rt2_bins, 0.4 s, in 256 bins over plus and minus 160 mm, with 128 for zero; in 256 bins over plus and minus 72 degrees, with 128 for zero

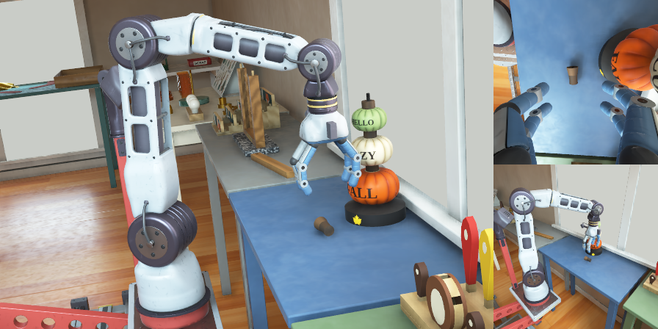R 645 -161 116, -1 5 -100, 99 11 0, 80, tips 18 -48 146, 18 48 147, -18 48 147, -18 -48 147. Camera 315 -1431 512, 13 96 -25, 98 -16 -11

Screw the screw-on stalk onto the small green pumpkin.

0 123 135 90 129 128 131 94 128 128 128 128 128 128 128 128 128 128 128 128
